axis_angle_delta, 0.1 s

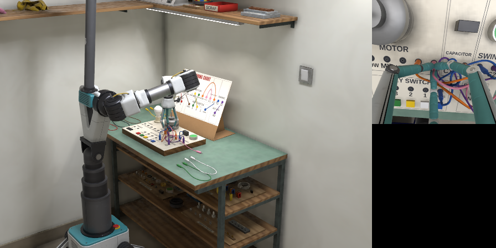R 500 -10 890, 1 0 -100, -43 -91 -1, 1, tips 0 -6 199, 5 3 198, -8 4 198. Base. Camera -1109 -2290 1935, 57 75 -34, 79 -61 0

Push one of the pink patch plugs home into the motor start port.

position: -0.1 -0.2 -0.5; rotation: -0.57 0.81 0.14 0.6; gripper: 0.1; thumb: 0.0 1.0 -0.3; index: -1.1 -0.6 -0.3; middle: 1.1 -0.5 -0.3
base: 0.0 0.0 0.0
